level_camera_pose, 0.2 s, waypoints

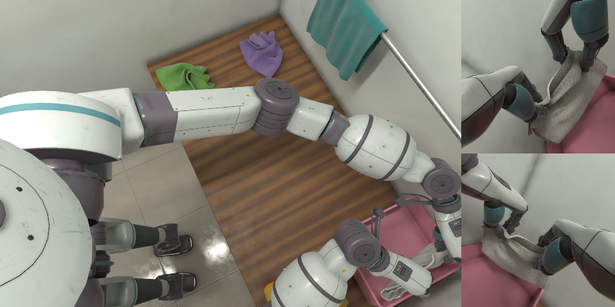R 470 933 -30, 39 91 -16, 72 -41 -57, 2, tips 20 43 154, 35 65 155, 6 67 156. L 594 936 32, 34 89 -31, -27 40 88, 2, tips 29 -40 154, 30 -65 156, 5 -60 154. Base. Camera 1148, 0 94 33, 100 0 0
R618733243539591484572459443002t500500500i500500500m500500500 L648734258534589469473540588002t500500500i500500500m500500500 B500500500

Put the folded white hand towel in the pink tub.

R619736241538591484571460442000t506534486i493479490m501486493 L651737256534590472473538589000t496464486i498524489m501509494
